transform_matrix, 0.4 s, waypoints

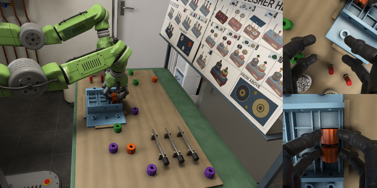R 541 52 66, 0 34 -94, 100 0 0, 21, tips 18 -19 146, 18 18 145, -18 21 146, -18 -22 146. L 544 211 129, 20 -33 -92, -85 -53 0, 44, tips 18 30 147, 18 -30 147, -18 -30 146, -18 30 147. Base. Camera 424 -713 582, 25 80 -54, 97 -24 9
right matrix: 0.002 1.000 0.001 0.541 0.940 -0.003 0.342 0.052 0.342 0.000 -0.940 0.066; gripper: 0.021; thumb: 0.018 -0.019 0.146; index: 0.018 0.018 0.145; middle: -0.018 0.021 0.146; ring: -0.018 -0.022 0.146
left matrix: 0.488 -0.850 0.200 0.544 -0.785 -0.527 -0.327 0.211 0.383 0.002 -0.924 0.129; gripper: 0.044; thumb: 0.018 0.030 0.147; index: 0.018 -0.030 0.147; middle: -0.018 -0.030 0.146; ring: -0.018 0.030 0.147
base: 0.000 0.000 0.000

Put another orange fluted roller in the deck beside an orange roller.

right gripper: 0.036; thumb: 0.018 -0.026 0.147; index: 0.018 0.026 0.147; middle: -0.018 0.026 0.146; ring: -0.018 -0.027 0.146
left thumb: 0.018 0.029 0.147; middle: -0.018 -0.029 0.146; ring: -0.018 0.030 0.146
